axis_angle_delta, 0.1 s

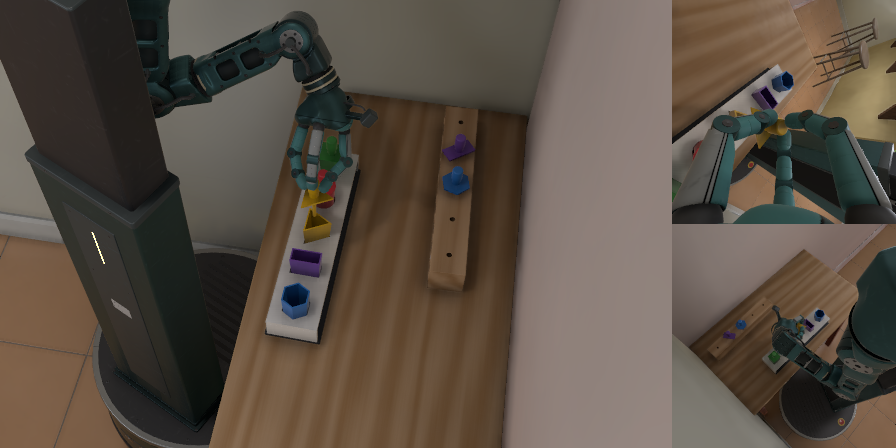R 90 -262 984, -70 -30 -65, -64 66 38, 14, tips 0 -18 152, 9 5 149, -16 9 152. Base. Camera -651 -833 2247, 46 32 -83, 58 -81 0

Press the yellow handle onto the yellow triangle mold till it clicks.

position: -0.1 0.0 -1.7; rotation: 0.14 -0.90 -0.41 1.2; gripper: 0.0; thumb: 0.0 0.7 -0.3; index: -0.2 -0.1 -0.1; middle: 0.7 -0.6 -0.4
base: 0.0 0.0 0.0
